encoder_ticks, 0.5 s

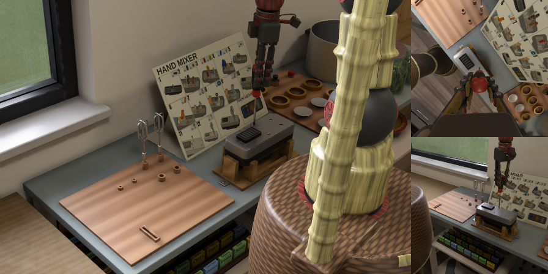R joints 36 14 33 90 1 42 -90, 490 -333 292, 1 0 -100, 80 -60 1, 30. Torso joints 377. Base. Camera -335 888 1038, 53 -64 -55, -75 -66 5
2462,2210,2426,3067,2059,2529,1024,30,377,0,0,2048

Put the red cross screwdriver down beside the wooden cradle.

2467,2198,2408,3062,2040,2567,1062,1,377,0,0,2048
